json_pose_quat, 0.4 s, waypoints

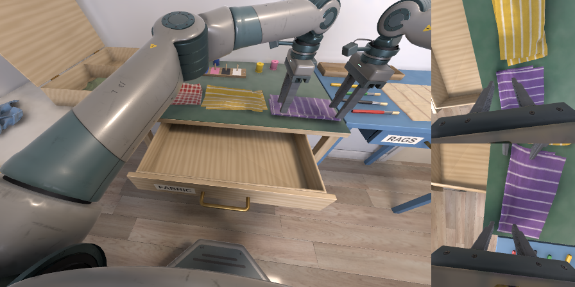R 634 -365 847, 0 0 -100, 100 0 0, 50. L 643 -179 847, 0 0 -100, 100 0 0, 50. Base. Camera 132 7 1192, 64 8 -76, 12 -99 0
{"right": {"position": [0.634, -0.365, 0.847], "rotation": [0.000, 0.707, 0.707, -0.001], "gripper": 0.050}, "left": {"position": [0.643, -0.179, 0.847], "rotation": [0.002, 0.707, 0.707, -0.001], "gripper": 0.050}, "base": [0.000, 0.000, 0.000]}

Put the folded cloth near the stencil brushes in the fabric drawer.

{"right": {"position": [0.634, -0.364, 0.813]}, "left": {"position": [0.643, -0.181, 0.813]}}
